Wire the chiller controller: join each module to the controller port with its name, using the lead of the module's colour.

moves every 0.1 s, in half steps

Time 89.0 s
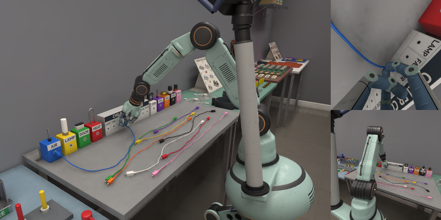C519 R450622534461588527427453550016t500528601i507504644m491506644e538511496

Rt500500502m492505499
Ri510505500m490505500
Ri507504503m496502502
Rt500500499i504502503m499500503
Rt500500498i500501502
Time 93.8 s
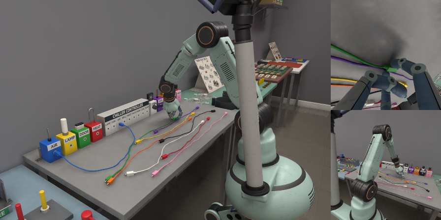C519 R513629574517591539538458582029t500528603i517510646m483510647e546511508

Ri483490490m517490490
Ri483490490m517490490
Ri483490489m517491489
Ri481495489m519495489
Ri479499489m521499489
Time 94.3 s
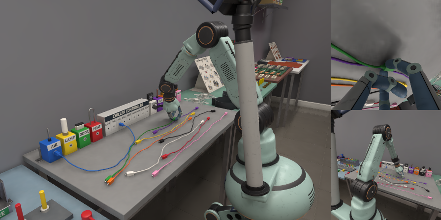C519 R513629574518591539538458582019t500528603i511501643m488501644e546511508

hold
hold
hold
R501484499500496500500
R503468497501490499500
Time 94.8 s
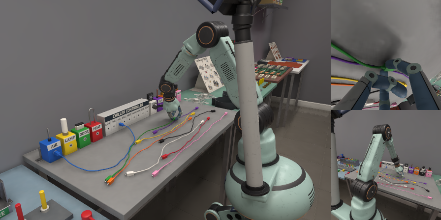C519 R513628574517591539537458583018t500528603i511502643m488502644e547510507

R504454496501478499500
R504450493501468499500
R497448489503464500500
R485452486503464500500
R474462481503464500500
